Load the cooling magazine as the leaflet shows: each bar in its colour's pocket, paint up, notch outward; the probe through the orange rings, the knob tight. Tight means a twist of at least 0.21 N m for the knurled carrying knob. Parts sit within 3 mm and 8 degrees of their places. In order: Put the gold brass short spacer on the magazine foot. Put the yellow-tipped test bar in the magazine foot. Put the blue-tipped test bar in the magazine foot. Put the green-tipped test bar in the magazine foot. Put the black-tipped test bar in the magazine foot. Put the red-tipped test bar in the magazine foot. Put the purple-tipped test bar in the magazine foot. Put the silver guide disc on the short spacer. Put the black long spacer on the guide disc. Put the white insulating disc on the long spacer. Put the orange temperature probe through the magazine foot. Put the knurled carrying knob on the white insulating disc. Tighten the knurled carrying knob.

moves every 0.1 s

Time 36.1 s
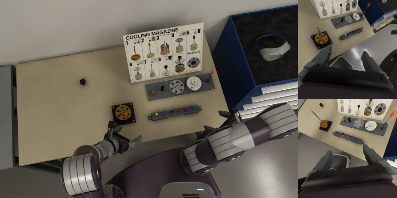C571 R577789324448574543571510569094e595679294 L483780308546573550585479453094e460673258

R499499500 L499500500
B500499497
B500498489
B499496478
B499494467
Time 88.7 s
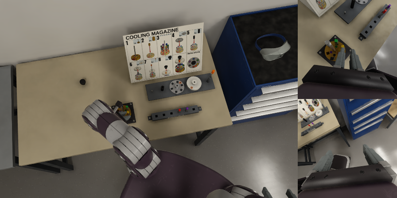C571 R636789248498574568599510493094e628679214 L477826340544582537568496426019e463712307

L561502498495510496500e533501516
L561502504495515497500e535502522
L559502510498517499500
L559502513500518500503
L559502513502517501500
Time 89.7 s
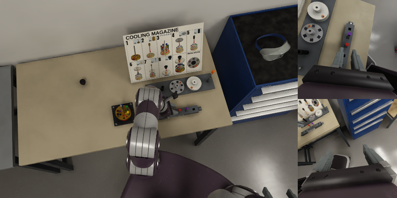C571 R637789248498574568599510493094e627679214 L540829350555583511524497403026e504716322

L523499507503504498500
L513499505503502498500
L505499503
hold
hold
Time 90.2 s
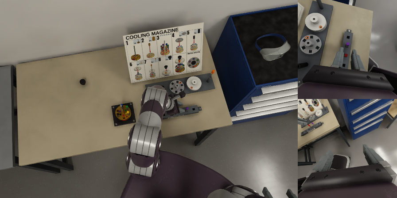C571 R637789248498574568599510493094e628679214 L547829352557581511520499402026e508717322

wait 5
L498500500
hold
hold
hold
L498508499500500500496
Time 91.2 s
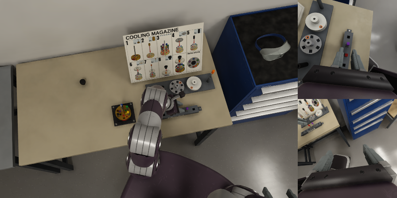C571 R637789248498574568599510493094e628679214 L547829353557581511520500402026e508717322

L497517499501500500491
L497518500
L498513500
L499507499
hold
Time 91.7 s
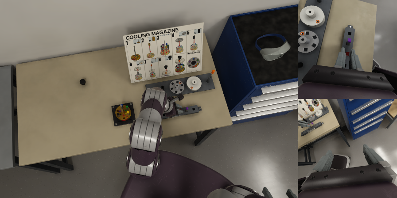C571 R637789248498574568599510493094e628679214 L546837352557581512520500402017e508724323

hold
hold
hold
L499500501500500500483
hold
hold
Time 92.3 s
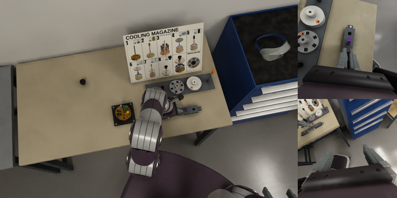C571 R637789248498574568599510493094e628679214 L546837352557581512520500402009e508724324

hold
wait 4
L499490499
L498481499499500500500
L490480495497500500500
L478484490496499499500
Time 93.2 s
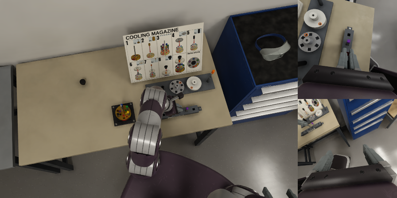C571 R637789248498574568599510493094e628679214 L544831351557582511520499402009e506719322

L462489483495498498500
L448494477493496497500
L443496475493493496500
L442497475493490495500
L442497476494488495500
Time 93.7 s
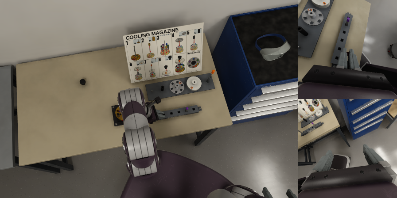C571 R637789248498574568599510493094e628679214 L517827340562578509531487406009e485714320

L443497477496488495500
L442497482499489496500
L440498489502493499500
L441499502506504504500
L446501516508513508500
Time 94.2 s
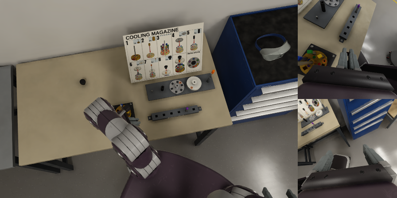C571 R637789248498574568599510493094e628679214 L485826333563575519541488410009e460715310

L457502524506517508500
L469502524504517507500
L482503517504511506500
L491503509503505504500
L497501503502502502500
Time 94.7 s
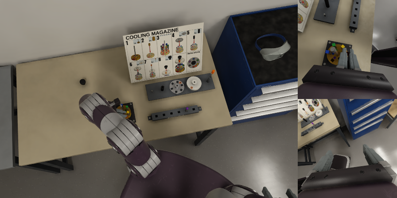C571 R637789248498574568599510493094e628679214 L471827342558581511520499402009e457717315

hold
L500500500
hold
hold
hold
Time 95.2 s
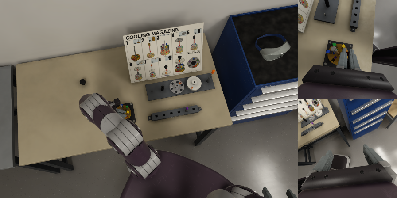C571 R637789248498574568599510493094e628679214 L470827342557581511519500402009e457718315

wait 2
L500499500
hold
L500501500
L499504499501500501500
L499505498
L500505499
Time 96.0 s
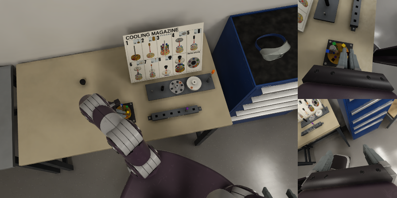C571 R637789248498574568599510493094e628679214 L470829342557581512519501402009e457718315

L500505499
L500506500
L500506500
L500505500
L500504500
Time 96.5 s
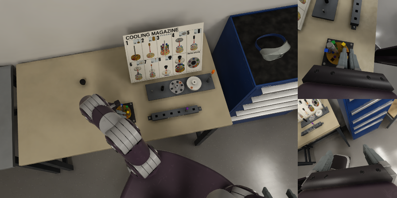C571 R637789248498574568599510493094e628679214 L470832342557581512519501402009e456721316

L500503500
hold
hold
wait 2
L501499500
hold
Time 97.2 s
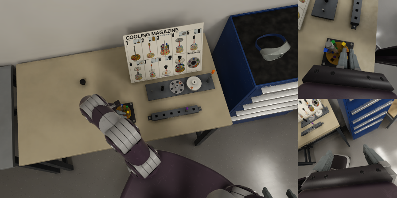C571 R637789248498574568599510493094e628679214 L470833342557581512520501402009e456722316

L501500500
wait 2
L501500500500500500510
L501500500500500500507
hold
L500499500
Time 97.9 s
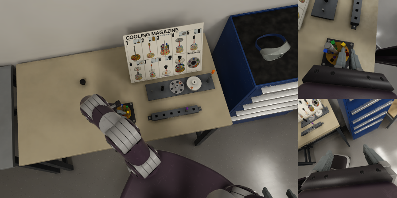C571 R637789248498574568599510493094e628679214 L470833342557582512520501402016e456722316

hold
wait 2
L500488500
L503476499500501500500
L512465498501505500500
L524461497501510499503
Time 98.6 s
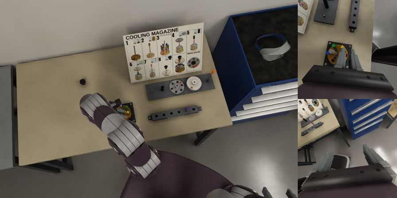C571 R636789248498574568599509493094e628679214 L472824342557582511517502401016e459714314

L541471495501517499500
L554486495501525498500
L559497497501531497500
L559503500500533497500
L558507503500535498500
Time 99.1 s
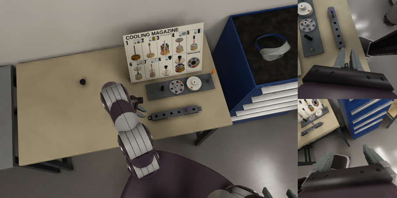C571 R637789248498574568599510493094e627679214 L500817340557581485471503404019e477708322

L556509506500535498503
L555511509500534499500
L554512511500533499504
L553512512500531499500
L553512513500529500500
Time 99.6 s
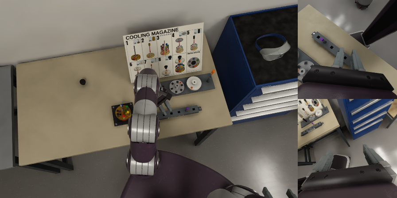C571 R637789248498574568599510493094e627679214 L530823346537580453420502440024e504718336

L551512513501527500500
L548512513501524501500
L539510511501518501500
L529508508501513500500
L519505505501508500500
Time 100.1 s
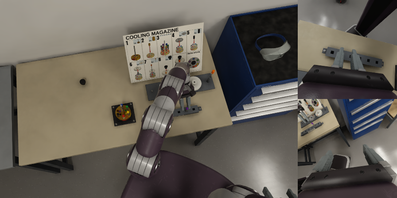C571 R637789248498574568599510493094e627679214 L553828352514581442403500476024e525733340

L511503502501504500500
L504501501500502499500
hold
hold
hold
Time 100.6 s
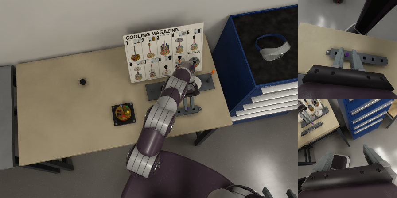C571 R637789248498574568599510493094e628679214 L556829353512581442402500480024e528736340

hold
hold
hold
L498499499
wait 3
L498508499
L497517498501500500493
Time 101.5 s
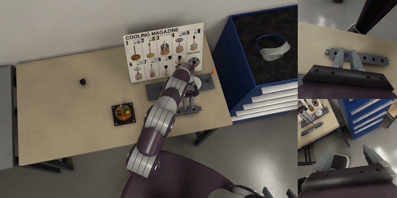C571 R637789248498574568599510493094e628679214 L556832352512580442402500480024e528737340

L497518498
L498514500
L499507500500500500500
hold
L499499499
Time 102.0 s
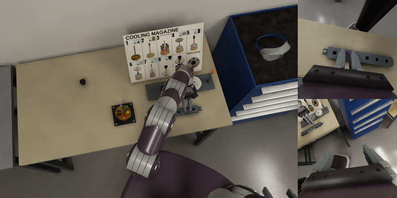C571 R637789248498574568599510493094e628679214 L555837352511581442402500480017e528742341

hold
hold
L499500500
L499500500500500500483
hold
hold
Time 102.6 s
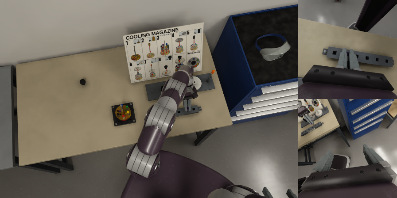C571 R637789248498574568599510493094e628679214 L555837352511581442402500480009e528742341

hold
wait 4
L499490499
L497481500500499500500
L491478502500493498500
L482479503499486496500
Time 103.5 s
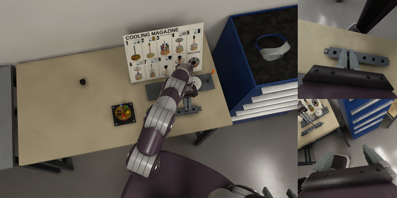C571 R637789248498574568599510493094e628679214 L554831353515581443403501476009e526736341

L469482508499475494500
L458485512499465493500
L452486515499460493500
L450486517500459493500
L448487517501458494500e445483484
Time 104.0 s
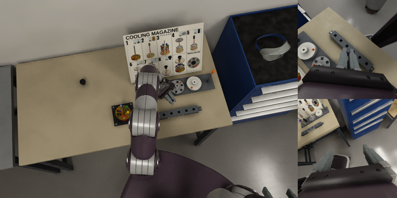C571 R637789248498574568599510493094e628679214 L532823360556576466437512423009e499723339

L447487518501458495500e450485479
L445486519500459497500e456486477
L443486520500459498500
L441487520499460498500
L440487519499462499500
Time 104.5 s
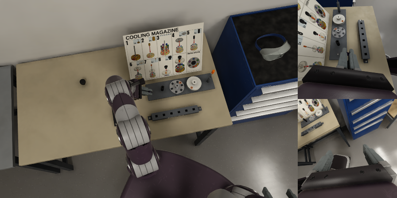C571 R637789248498574568599510493094e628679214 L501815370568571518511514402009e475715327

L439487518498464500500
L438487515496464500500
L439488504495462500500
L444490490493462500500
L460495471492464500500
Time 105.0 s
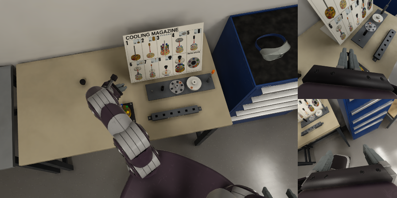C571 R637789248498574568599510493094e628679214 L468809373543573553572507431009e465707314

L478502457492469500500
L490515458492476500500
L495527467493483500500
L498534480496489500500
L499535490498494500500
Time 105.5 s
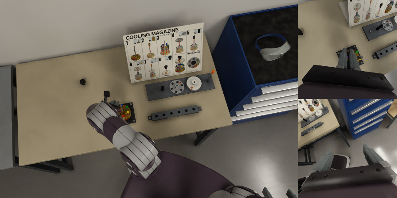C571 R637789248498574568599510493094e628679214 L460818354520579558594500466009e466708304

L500527496
L501517499
L501508500
hold
hold
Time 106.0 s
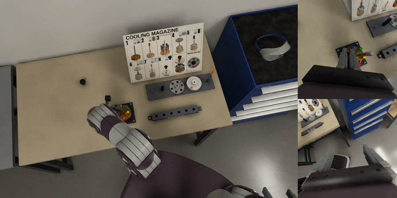C571 R637789248498574568599510493094e628679214 L460827353519580557595500468009e465715305

hold
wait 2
L501500501
L501500502
hold
hold
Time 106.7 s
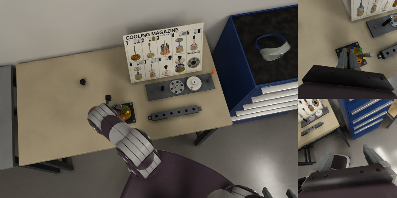C571 R637789248498574568599510493094e628679214 L461827354519580557595500468009e465716305

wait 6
L500501500
L500503499
L500504499500500501500
L500505499
L500505500e498503503
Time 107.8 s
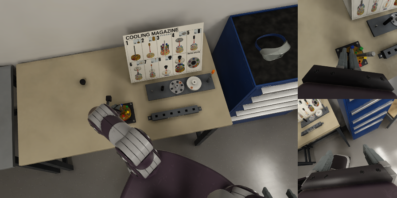C571 R637789248498574568599510493094e628679214 L461829353519580557595501468009e465717305

L500505500e496503504
L500506500e497504504
L500506500e497504503
L500504500e497503503
L500502500e499501502
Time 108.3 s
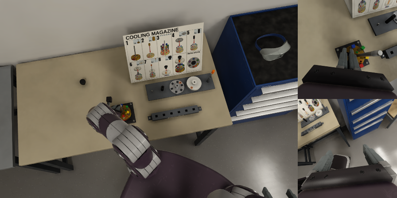C571 R637789248498574568599510493094e628679214 L461832353519580557595501468009e463719307

Le500500500
hold
hold
L500500500500500500510
L500500500500500500507
hold
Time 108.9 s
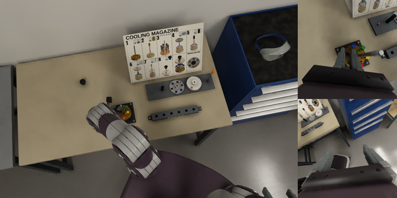C571 R637789248498574568599510493094e628679214 L461833353519580557595501468016e463720307

hold
hold
hold
L500488500
L499475501499499500500
L497465505498498500500
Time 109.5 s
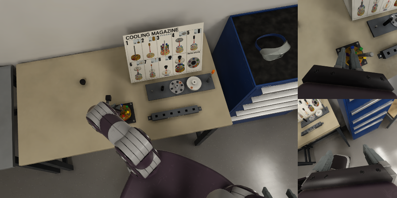C571 R637789248498574568599510493094e628679214 L460826353518580557595501469016e464715306

L495462510496497499503
L493473520491492498500
L495490528487488498503
L514504530485486500500
L537512526484485503503
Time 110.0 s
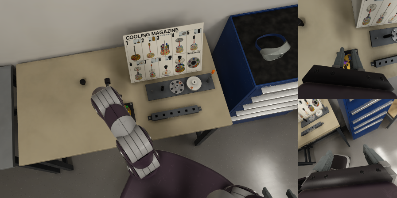C571 R636789248498574568599509493094e628679214 L463819366509590542599495488025e470703316

L550513521487485505500
L554512516491486506503
L554512514494487506500
L553513515497486507503
L552513516500485507500
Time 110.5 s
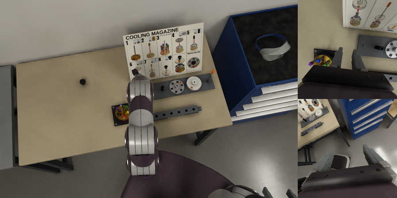C571 R637789248498574568599510493094e628679214 L492826375489595529598507516031e496709326

L552512516503483507500
L552511517506482506500
L553511518509481506505
L553512519511479505500
L552511519513478504503
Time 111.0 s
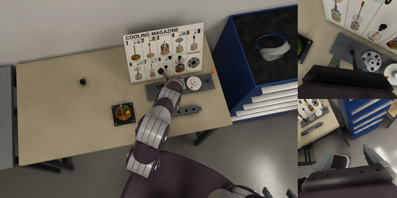C571 R637789248498574568599510493094e628679214 L521833384466588533584512552039e520726325

L549510518514479503500
L544509517514480502500
L533507513512484501500
L522505509509489501500e519520504
L512502506506493500500
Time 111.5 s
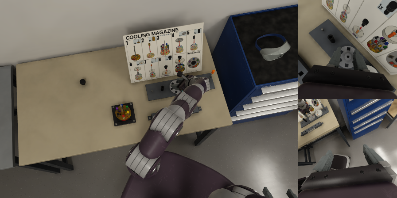C571 R637790248498574567599510493094e628679214 L541837391452580537564502577039e537745327

L506501503503496499500
L502500502502499499500
hold
L499499500
hold
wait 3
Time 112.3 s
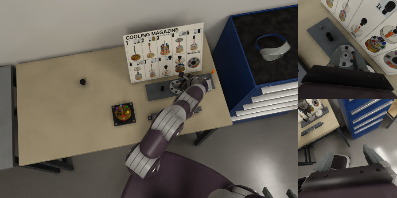C571 R637789248498574568599510493094e627679214 L542837391452579538562500578039e538746327

hold
L498499499
hold
L498499500
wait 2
L498506499500500500497e503501504
Re501500500 L498513499500500500492e505505506
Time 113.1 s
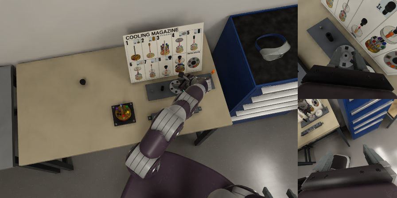C571 R637789248498574568599510493094e627679214 L542838391452579538562500578036e538746328

L499513499e504506505
L499509499
L499504500
L499501500
hold
